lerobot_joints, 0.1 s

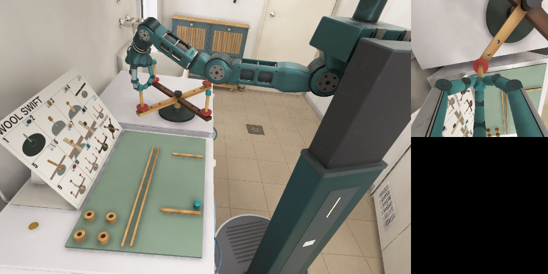R joints -62 78 39 -19 -81 -154, 422 557 189, 1 0 -100, -85 -53 -1, 17, tips 0 -16 151, 14 8 151, -15 9 151. Torso joints 589. Base. Camera -510 603 621, 76 -29 -58, -28 -95 12
{"j1.pos": -61.7, "j2.pos": 77.7, "j3.pos": 38.6, "j4.pos": -19.2, "j5.pos": -80.5, "j6.pos": -153.7, "grip.pos": 11, "thumb_x.pos": 0.0, "thumb_y.pos": -15.9, "thumb_z.pos": 150.7, "index_x.pos": 14.3, "index_y.pos": 8.2, "index_z.pos": 150.9, "middle_x.pos": -15.0, "middle_y.pos": 8.7, "middle_z.pos": 151.1, "t1.pos": 588.8, "forward.pos": 0.0, "left.pos": 0.0, "turn_left.pos": 0.0}

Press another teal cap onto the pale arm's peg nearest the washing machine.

{"j1.pos": -61.2, "j2.pos": 77.7, "j3.pos": 41.0, "j4.pos": -18.7, "j5.pos": -82.8, "j6.pos": -154.8, "grip.pos": 2, "thumb_x.pos": 0.0, "thumb_y.pos": -6.0, "thumb_z.pos": 145.7, "index_x.pos": 0.3, "index_y.pos": 0.2, "index_z.pos": 142.9, "middle_x.pos": -0.5, "middle_y.pos": 0.7, "middle_z.pos": 143.2, "t1.pos": 588.7, "forward.pos": 0.1, "left.pos": 0.0, "turn_left.pos": 0.0}
